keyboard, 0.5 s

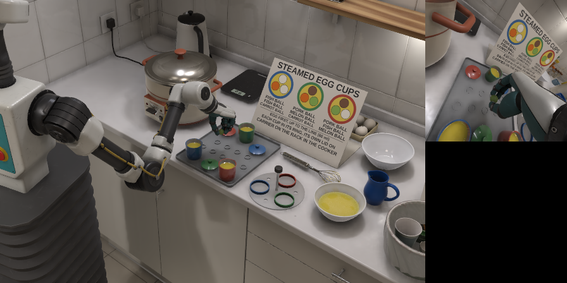R 34 1137 1620, 0 100 0, 83 0 56, 12, tips 16 33 124, 23 61 125, 5 60 125, -9 41 57, -21 41 52. Base. Camera 1236, 0 59 81, 100 0 0

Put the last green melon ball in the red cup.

> d19 f1 s115 e17 x12 ring -1 2 -2
